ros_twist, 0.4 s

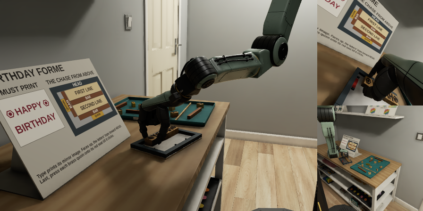R 404 484 35, 14 -1 -99, 98 -11 15, 20, tips 20 29 148, 20 82 150, 9 54 76, -13 51 68. Base. Camera -53 1205 349, 50 -83 -24, -86 -51 0

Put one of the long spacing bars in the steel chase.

twist: {linear: {x: 0.009, y: -0.009, z: 0.074}, angular: {x: 0.00, y: 0.00, z: 0.00}}
gripper: {position: 0.018}
thumb: {thumb_x: 0.000, thumb_y: 0.000, thumb_z: 0.000}
index: {index_x: 0.000, index_y: 0.000, index_z: 0.000}
middle: {middle_x: 0.000, middle_y: -0.004, middle_z: 0.017}
ring: {ring_x: 0.000, ring_y: -0.004, ring_z: 0.021}
cmd_vel: {linear: {x: 0.000, y: 0.000}, angular: {z: 0.000}}
